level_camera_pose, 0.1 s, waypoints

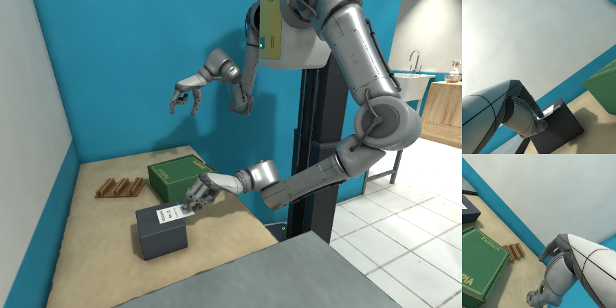R -188 206 936, -29 96 7, -85 -22 -47, 44, tips 12 10 134, 16 92 135, 7 47 81, -11 43 72. L -120 388 562, -68 66 -31, 60 75 28, 0, tips 17 -40 135, 17 -62 136, 7 -47 81, -11 -43 71. Base. Camera 467, -1 38 92, 100 2 0
R453551484471596507415478453044t500500500i500500500m500500500r500500500 L470597390432566469560575528000t500500500i500500500m500500500r500500500 B500500500

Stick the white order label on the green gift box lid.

R450547489474596507413480455043t499500500m501500501 Lt501495500
